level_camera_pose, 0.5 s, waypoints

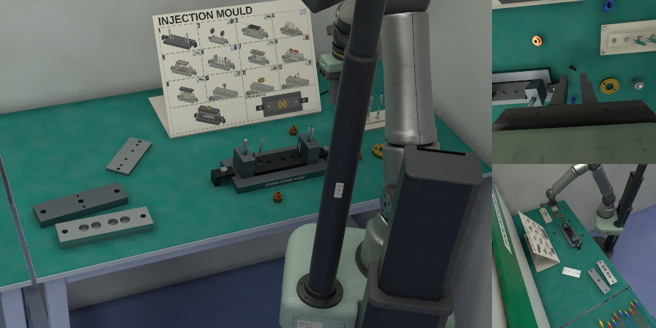R 296 1049 1649, -1 100 0, 92 0 39, 19. Base. Camera 1173, 4 61 79, 100 -7 0
R574762662499600500592500539019 B500500500

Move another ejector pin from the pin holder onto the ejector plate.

R599765684500600500592500539019
